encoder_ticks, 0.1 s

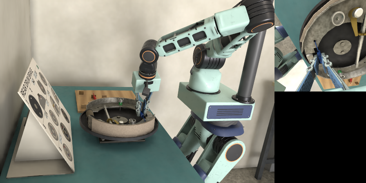R joints -89 57 -80 134 47 54 64, 318 44 85, -7 -34 -94, 100 0 -8, 11. Torso joints 369. Base. Camera 631 1041 514, -26 -91 -32, -96 25 9
1036,2695,1133,3574,2588,2666,2777,11,369,0,0,2048

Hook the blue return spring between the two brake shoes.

1040,2696,1141,3576,2594,2660,2775,0,369,0,0,2048
